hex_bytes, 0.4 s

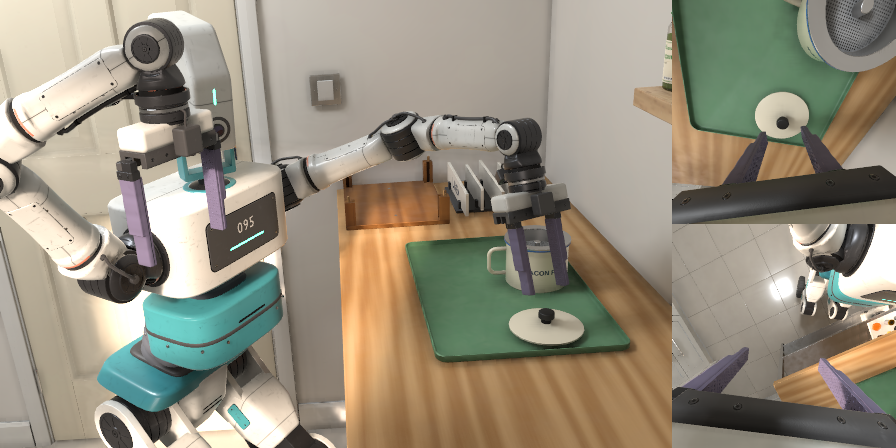R -232 354 898, 0 100 0, 54 0 84, 128. L 328 565 1113, 13 95 -30, 92 0 40, 62. Base. Camera 658, -2 36 93, 100 7 0

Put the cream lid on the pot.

8008008008008008000007EE7DD8678057E47FE846800800800
